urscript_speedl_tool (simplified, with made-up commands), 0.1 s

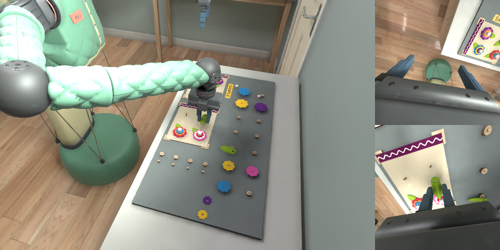R 64 681 686, 0 100 0, 95 0 -31, 23. L 82 531 1192, 0 100 0, -21 0 -98, 110. Camera 739, 0 72 69, 100 0 0

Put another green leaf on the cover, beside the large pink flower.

right: speedl(in_tool([0.025, -0.006, 0.008, 0.00, 0.00, 0.00]), a=5)
right: rq_move(204)
left: speedl(in_tool([0.000, -0.002, 0.000, 0.00, 0.00, 0.00]), a=5)
left: rq_move(0)
